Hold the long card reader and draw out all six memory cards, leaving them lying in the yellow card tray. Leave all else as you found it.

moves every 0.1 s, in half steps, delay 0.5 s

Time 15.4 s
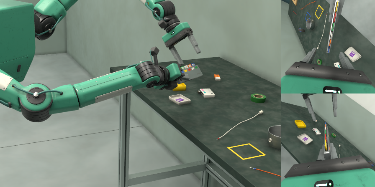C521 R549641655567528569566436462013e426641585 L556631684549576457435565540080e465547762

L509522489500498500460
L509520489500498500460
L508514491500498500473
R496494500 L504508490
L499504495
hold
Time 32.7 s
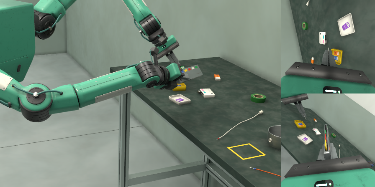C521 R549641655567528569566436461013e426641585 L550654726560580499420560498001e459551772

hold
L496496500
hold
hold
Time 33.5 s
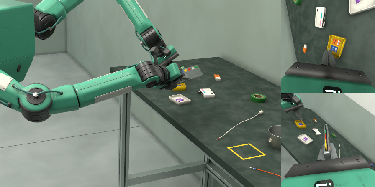C521 R549641655567528569566436461013e426641585 L550668742558581511421559485001e462561778

L499524502
L498512499
hold
L496496500
hold
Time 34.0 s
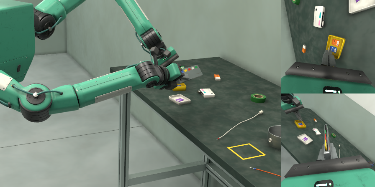C521 R549641655567528569566436461013e426641585 L550669742558581511421559485001e463564779

L497496501500500500512
hold
hold
hold
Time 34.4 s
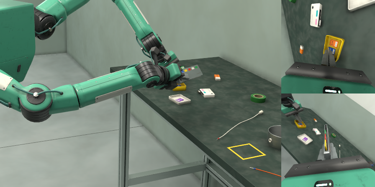C521 R549641655567528569566436461013e426641585 L551674742558581511421559485001e464568780

L496494500
L489476498e497478489
L485454493
L484440469498508499500
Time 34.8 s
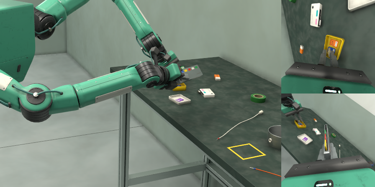C521 R549641655567528569566436461013e426641585 L551674742558581511421559485013e464568780

L486438442498516499500
L489442418498524499500e500462474
L491446403497530498500e505466468
L491448396495532497500e508470467
L492448394495532497500e510470464
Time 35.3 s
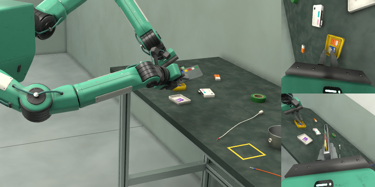C521 R550641655567528569566436461013e426642585 L550670741558581511421559485013e462563778

L490448393497532498500
L490446393497534498500
L491446396495532497500e509466451
L491448396495532497500e512482465
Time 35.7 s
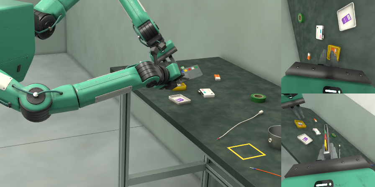C521 R549641655567528569566436461013e426641585 L548658726560580500420560497013e460554773

L489448395495532497500e517500480
L490448398495532497500e518500478
L489448399497532498500
L490456405497530498500
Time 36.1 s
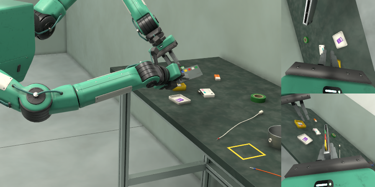C521 R549641655567528569566436461013e426641585 L547647703559579484422561514013e462547765

L501480426497520498500
L511508455498510499500
L513520475
L510518487498502499500e526524492
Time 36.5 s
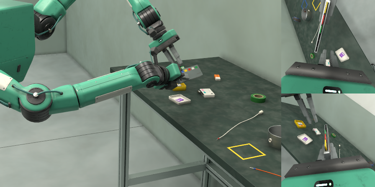C521 R549641655567528569566436461013e426641585 L545637681555577468428563529013e464544759

L504508493
hold
hold
hold
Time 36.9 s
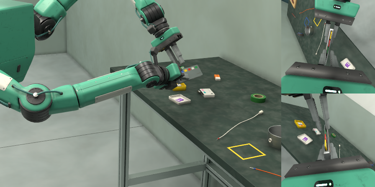C521 R549641655567528569566436461013e426641585 L546632665550576460434564539013e469544753

hold
hold
hold
L496498500500500500487
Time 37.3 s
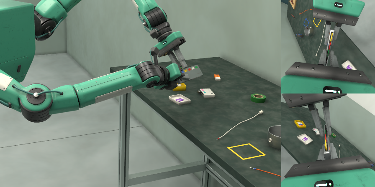C521 R550641655567528569566436461013e426641585 L548635664550576459435565539013e472547752

hold
hold
hold
hold
hold
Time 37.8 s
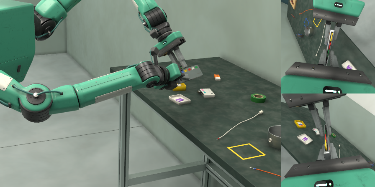C521 R550641655567528569566436461013e426641585 L548635664550576459435565539013e472547752

L495496501
L489484507
L479472515
L473464526500498500500
L474470535502494501500
L489500561502482501500
L504530585503472502500
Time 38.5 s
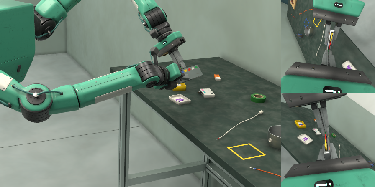C521 R549641655567528569566436461013e426641585 L548635664550576459435565539001e472547752

L512548599505466503500
L515552603505464503500
L512550603505464503500
L512550603505464503500
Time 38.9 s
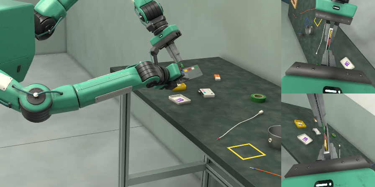C521 R549641655567528569566436461013e426641585 L545630668551576459434565538001e466546759

L512550603506464501500
L512550603506464501500
L510550602503464502500e507532523
L510550602503464502500e507530519
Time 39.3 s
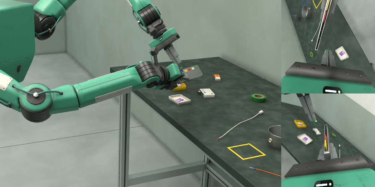C521 R550641655567528569566436461013e426641585 L546638689557578474425562523001e463546764

L509554597506466501500
L507556584506470501500
L503550553503480502500
L498540522
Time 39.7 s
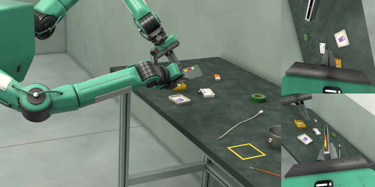C521 R549641655567528569566436461013e426641585 L549650710560580492420560505001e462553771

L497522505
L497506501501500498500
hold
hold
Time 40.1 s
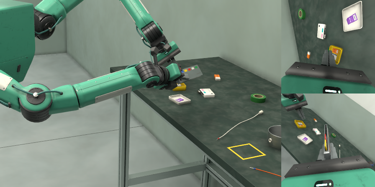C521 R549641655567528569566436461013e426641585 L552662731558581508420559487001e463560775

hold
L498510499
L498524499
L499530502e517528499
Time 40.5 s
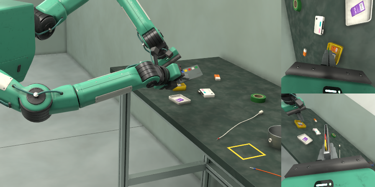C521 R550641655567528569566436461013e426641585 L552668734558581511420559485001e465565777

L499524502
L498512499
hold
L497496501
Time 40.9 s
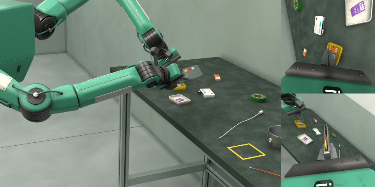C521 R549641655567528569566436461013e426641585 L552669734558581511421559485001e466566777

hold
L497496501500498500512
hold
hold
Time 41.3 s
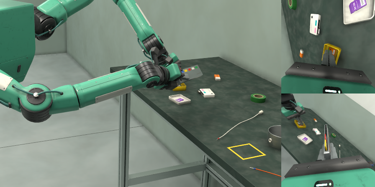C521 R550641655567528569566436461013e426642585 L552674734558581511421559485001e468570777

hold
L496494500
L491476499
L485454493500502500500
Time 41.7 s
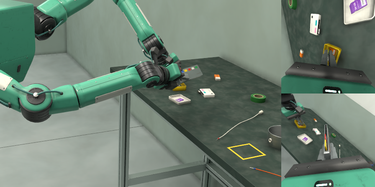C521 R549641655567528569566436461013e426642584 L552674734558581511421559484013e468570777

L481440470498510499500
L480438445498516499500e490456482
L482440421498524499500e500460474
L486444405497530498500e503466472
L484448399495532497500e506472471
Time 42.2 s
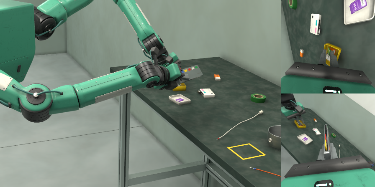C521 R550641655567528569566436461013e426642585 L552673734558581512421559484013e467569777

L483446398495532497500e506468466
L481444397497532498500
L483446398497532498500
L484448396495532497500
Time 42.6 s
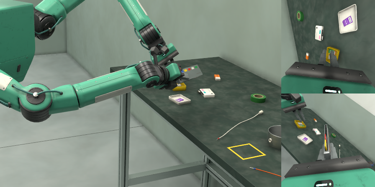C521 R549641655567528569566436461013e426641585 L549660724559581504420559492013e464559774

L483446398495532497500e508468456
L482446400497532498500e507466450
L481446397497534498500e514488466
L482448400495532497500e520508482
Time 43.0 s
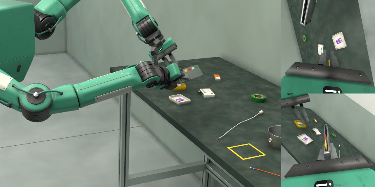C521 R550641655567528569566436461013e426641585 L547651705560579490421561507013e464552768

L487456410495528497500e524508480
L497480432497520498500e526506469
L508506453498512499500
L511518474e530518478
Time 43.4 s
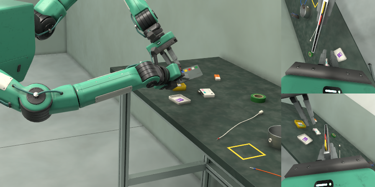C521 R550641655567528569566436461013e426641585 L544640683557578475425562524013e465545759

L510518487e527524491
L505510496
hold
hold
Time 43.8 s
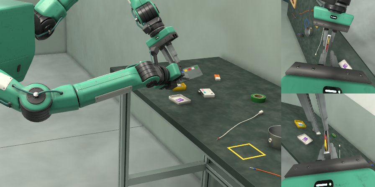C521 R549641655567528569566436461013e426641585 L541631662551576460434564538013e469545754

hold
hold
hold
L498498499500500500487
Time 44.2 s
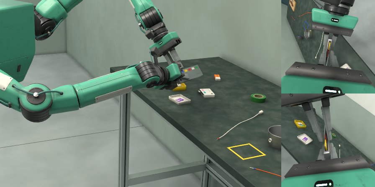C521 R550641655567528569566436461013e426641585 L544635658550576459434564539013e474548751

hold
hold
L496496500
hold
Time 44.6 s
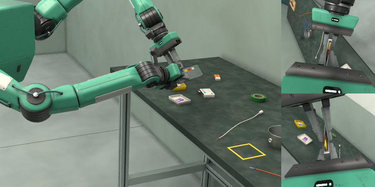C521 R549641655567528569566436461013e426641585 L544635658550576459434564539013e474548751

hold
L492490502
L483478508
L476468520
L472464530500498500500
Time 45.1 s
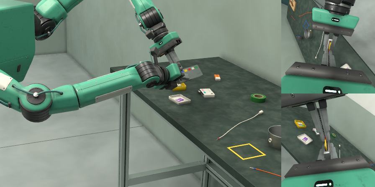C521 R549641655567528569566436461013e426641585 L544635658550576459434564539001e474548751

L481482550500490500500
L498512576502480501500
L511534598503472502500
L515544605505470503500
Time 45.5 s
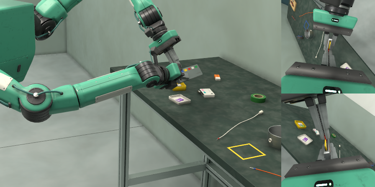C521 R549641655567528569566436461013e426641585 L543632659550576459434564539001e472548752

L514544607505468503500
L513544606503468502500
L513544606504468500500e487528537
L513544609506468501500e487522529
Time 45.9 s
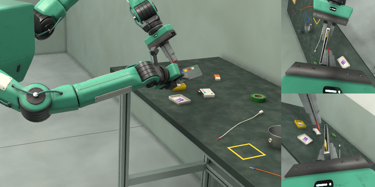C521 R549641655567528569566436461013e426641585 L541631672554577464430564533001e466548762

L513542609505468503500e489522526
L513542609505468503500e490522524
L513542606504470500500e492522521
L511544608504470500500e494518517
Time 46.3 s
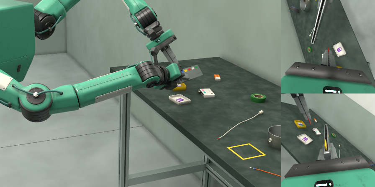C521 R549641655567528569566436461013e426641585 L544641695558578479423562518001e463555772

L512546603503470502500
L511548598505470503500
L507550572503478502500
L502546539502488501500
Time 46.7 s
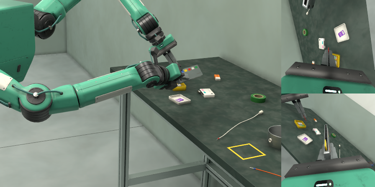C521 R549641655567528569566436461013e426641585 L547651717560580495420560502001e459559779

L499532513
L496512502
L496500500501500498500
hold
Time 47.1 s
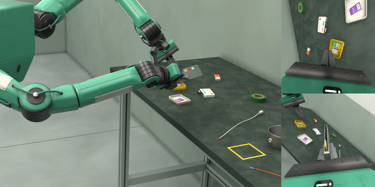C521 R549641655567528569566436461013e426641585 L550662739558581509420559487001e458564783

hold
hold
L498508499
L498520499
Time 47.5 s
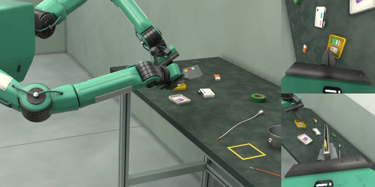C521 R550641655567528569566436461013e426641585 L550668742557581511420559484001e459569784

L498526499
L498522499
L497512501
L497502501
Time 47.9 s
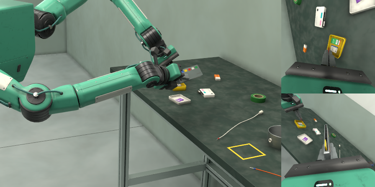C521 R549641655567528569566436461013e426641585 L550668742558581511421559485001e459569784

hold
hold
L497496501500500500512
hold
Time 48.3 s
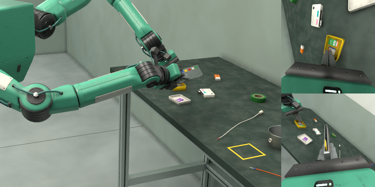C521 R550641655567528569566436461013e426641585 L551674742558581511421559484001e461574786

hold
hold
L497494498
L490476496e498478492
L485456493500502500500
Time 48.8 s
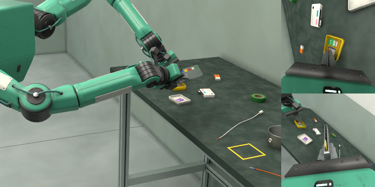C521 R549641655567528569566436461013e426641585 L551674742558581511421559484004e461575786

L481442470500508500500
L481440444498514499500
L482444419497520498500e501478487
L482450402497526498500e510484483
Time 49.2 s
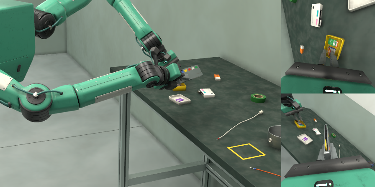C521 R549641655567528569566436461013e426641585 L551674742558581511421559484013e461575786

L482454395497528498500e517490480
L483454394497528498500e521492478
L483452394497528498500e522486471
L482452395497528498500e523480467
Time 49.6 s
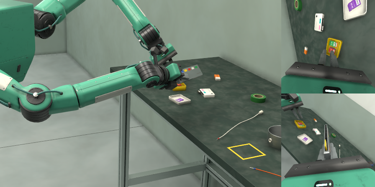C521 R549641655567528569566436461013e426641585 L548663736558581508420559488013e458566783

L482452395497528498500e522474460
L480454394497528498500e523472455
L480452394495528497500e521468450
L482452395495528497500
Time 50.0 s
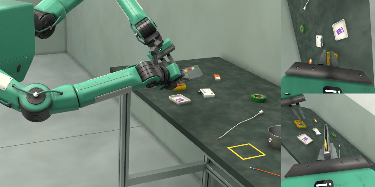C521 R550641655567528569566436461013e426641585 L545653714560580495420560503013e460562779

L482452395497528498500
L480454394497528498500
L481454397497528498500
L484460403495526497500
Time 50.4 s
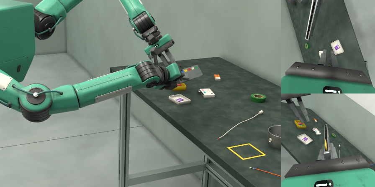C521 R549641655567528569566436461013e426642585 L542644692558579481423561517013e465556771

L496484430497518498500
L508508456498510499500
L513520475
L513518487e526520485
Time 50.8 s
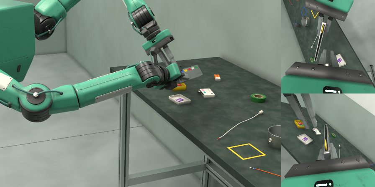C521 R549641655567528569566436461013e426641585 L539634670555577468429563531013e468549760

L504508493
hold
hold
hold
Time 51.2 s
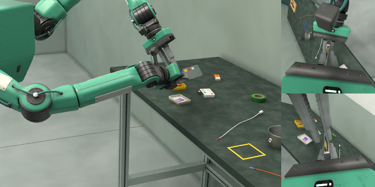C521 R549641655567528569566436461013e426641585 L538631654550576460434564539013e472546750

hold
hold
hold
L497498501500500500487
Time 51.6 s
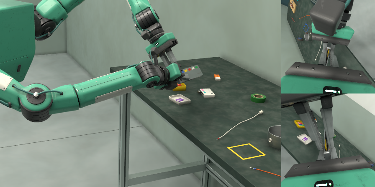C521 R550641655567528569566436461013e426641585 L540634652550576459434564539013e475549749

hold
hold
hold
hold
hold
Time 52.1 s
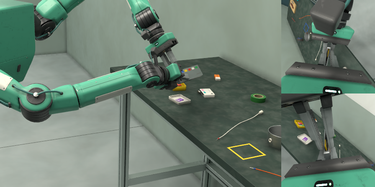C521 R550641655567528569566436461013e426641585 L540634652550576459434564539013e475549749

L495496501
L487486506
L479472515
L474464524500498500500
L475470536500494500500
L493496561502486501500
L511526586503476502500
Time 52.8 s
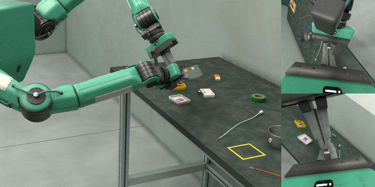C521 R549641655567528569566436461013e426641585 L540634652550576459434564539001e475549749

L521542600503470502500
L522544602503470502500
L519544603505470503500
L519544603506468501500
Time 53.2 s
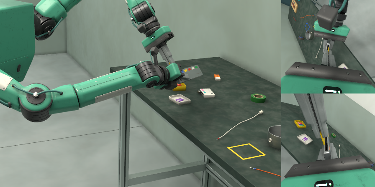C521 R549641655567528568566436461013e426641585 L537629656551576459434565538001e470548756

L521544604504468500500
L521544604503468502500e489532533
L521544604503470502500e491528527
L521544604506470501500
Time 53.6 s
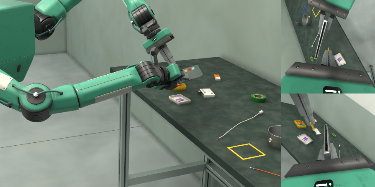C521 R550641655567528569566436461013e426641585 L540636677556578471426563526001e467554766

L520542606506468501500
L518544605503468502500
L518548598503470502500e501526514
L514550584503474502500e507526507
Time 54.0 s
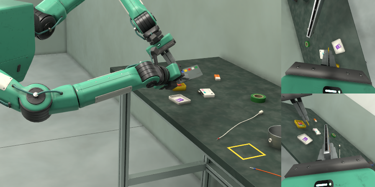C521 R549641655567528569566436461013e426641585 L545646699560579486421561510001e464561776

L507548554504484500500
L502542524
L499522506501498498500
hold
